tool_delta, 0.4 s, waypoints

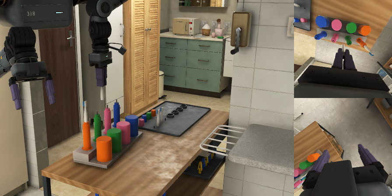R -338 325 1016, 24 89 -38, -80 -3 -60, 94. L -176 343 1333, 0 100 0, -37 0 -93, 10. Camera 619, 0 29 96, 100 -1 0

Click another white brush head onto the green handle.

R500500500500500500500 L495534510500500500490
